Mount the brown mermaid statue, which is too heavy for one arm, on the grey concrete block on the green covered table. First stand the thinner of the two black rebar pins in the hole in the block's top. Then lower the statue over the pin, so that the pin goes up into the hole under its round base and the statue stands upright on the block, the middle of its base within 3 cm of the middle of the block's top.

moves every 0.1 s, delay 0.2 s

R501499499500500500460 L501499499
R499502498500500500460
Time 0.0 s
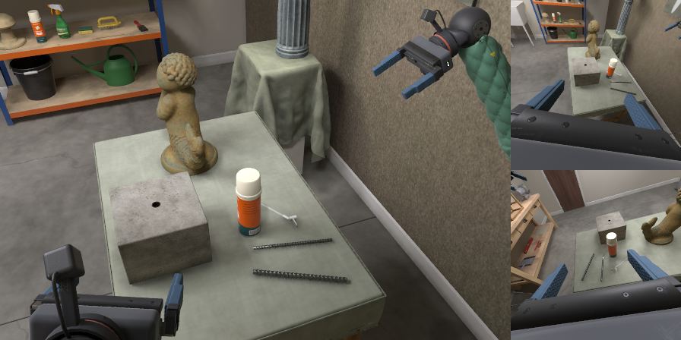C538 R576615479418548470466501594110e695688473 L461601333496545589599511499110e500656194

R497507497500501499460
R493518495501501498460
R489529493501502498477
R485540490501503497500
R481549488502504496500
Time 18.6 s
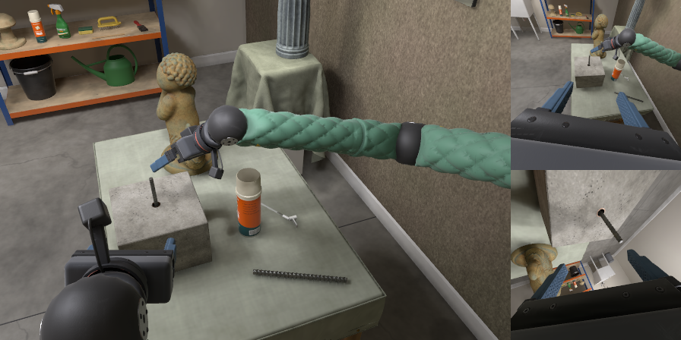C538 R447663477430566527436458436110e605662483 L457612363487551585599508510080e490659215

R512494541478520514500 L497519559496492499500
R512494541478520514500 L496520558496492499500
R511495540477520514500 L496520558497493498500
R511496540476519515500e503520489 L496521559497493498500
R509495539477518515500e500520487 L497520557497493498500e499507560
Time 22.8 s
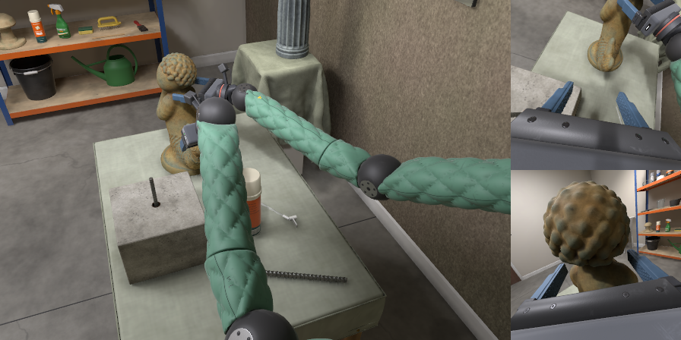C538 R436665572405499530530500595110e578666463 L461664492471574560590500544080e503652337

R497496498
hold
hold
R506496498
hold
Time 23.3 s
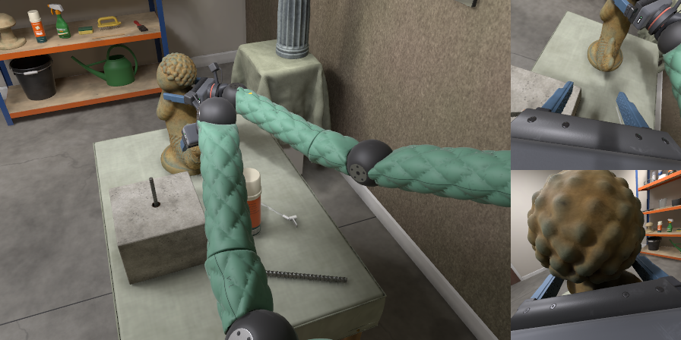C538 R432665572405499530530500595110e573660463 L462664492470574560590500544080e503652337

R506495497500501500460 L501497498
R506495497500501500460
R505496497500500500460
R505496497500500500460
R506497498501500499490
R506497498501501499490
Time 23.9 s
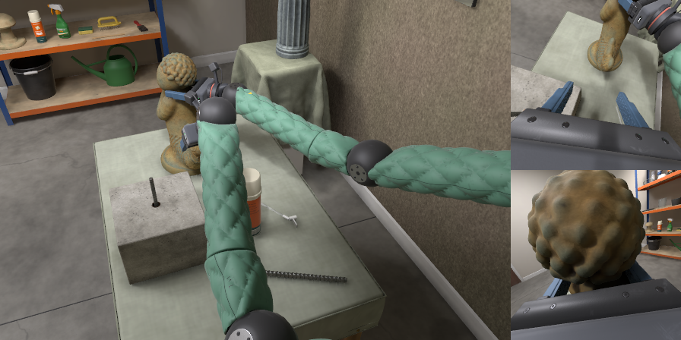C538 R432664572404499530530501596080e573659463 L462664492470574560590500544080e503652337

R506497498501501499490
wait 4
R505496495 L500500499500499500500
R504495490501500499500 L500501500
R502495483501499499500 L500503500500498500500
R501495475501498499500 L499504499500497500500
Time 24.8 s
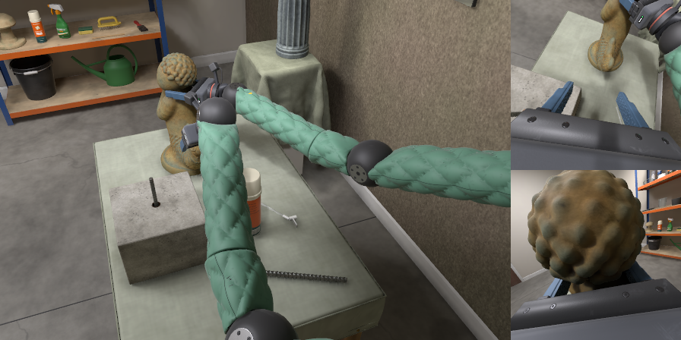C538 R432664572405499530530501595080e574661463 L461665493470575559589500545080e503652338

R498495465501496499500e496511489 L498506499501497501500
R495495457501495499500 L496508498501496501500e506496511
R492495452501495499500 L495509497500495500500e505491512
R493497454500495499500 L495508498500495500500e506489514
R495498459500495500500 L497510501500495500500e508489517
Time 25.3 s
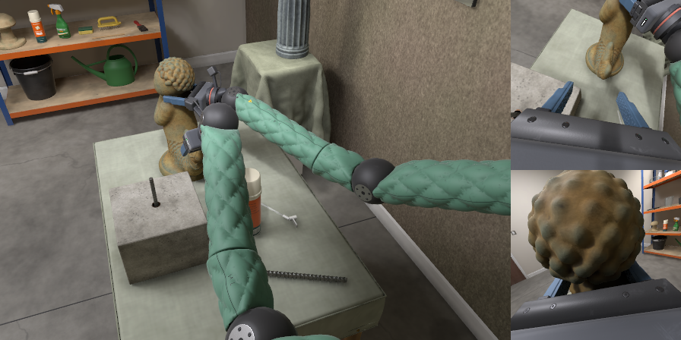C538 R430664556403500525525500597080e578674457 L459671493465574557586501552080e503652338

R497497464501496500500 L497510504500496500500e510490518
R498497470 L498509505500496500500e510490518
R499498474500498500500 L500508504500497500500e509490516
R500498480 L500504502e509493515
R499497483 L499501500500499500500e509495513
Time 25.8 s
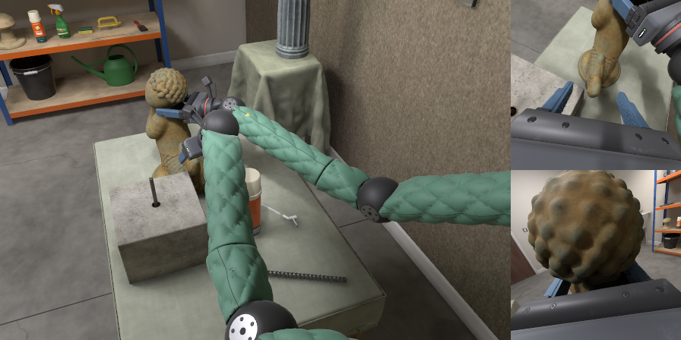C538 R428664543402499520520501598079e581682452 L458676495461574554582501557080e504649340

R499498487 L499500498
L500498497
hold
hold
hold
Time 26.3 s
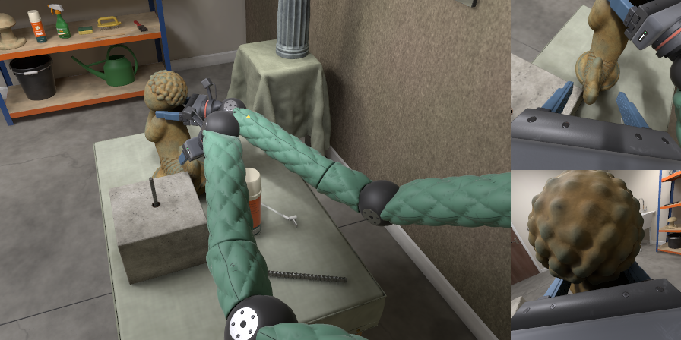C538 R428664541402500517517501598079e581683452 L457677496461574554581501558080e503648340

hold
L498500500501501500500
L494504502501502500500
L490511507500502500500
L489515511500503500500
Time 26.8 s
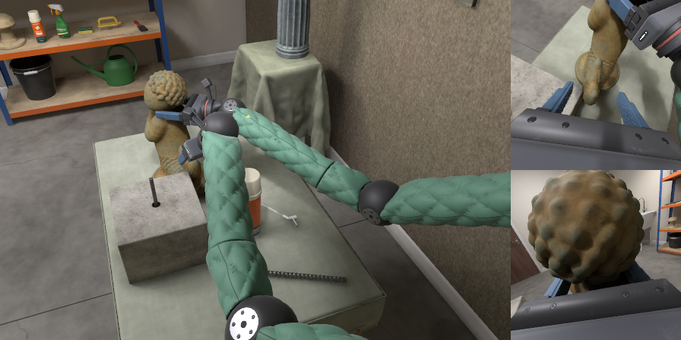C538 R428664541401500517517501599079e581683452 L455679497462574555582500557080e504648341

L489518514
L489518513500501500500
L493515511
L495510507
R501497492502501500500 L497505503
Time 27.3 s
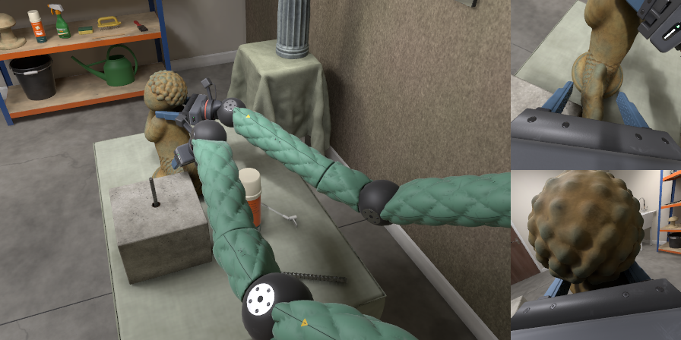C538 R428664541401500517517502599079e581683452 L450689504464575556584500554080e512645352

L500501500
hold
hold
hold
L501496497500500500460
